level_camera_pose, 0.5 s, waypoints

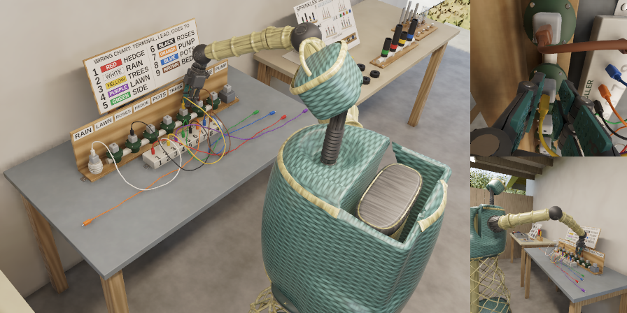R -150 1232 1801, -26 95 -16, 53 0 -85, 22. Base. Camera 1355, 3 65 76, 100 -5 0
R462808700474595484553500415022 B500500500

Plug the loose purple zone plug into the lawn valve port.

R477787706484598491554501416022
